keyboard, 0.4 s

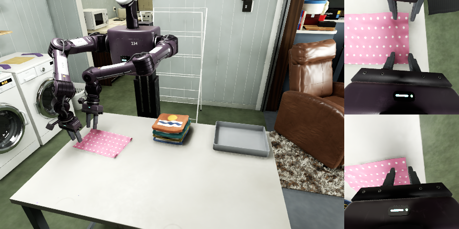R -496 672 911, 8 99 10, -90 3 44, 36. L -450 663 1014, -12 92 -37, -90 6 44, 36. Base. Camera 1513, -1 51 86, 100 1 0

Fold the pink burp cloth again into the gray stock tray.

R> a1 f3 w1 i1 q7 L> a11 f10 w6 q7 j2
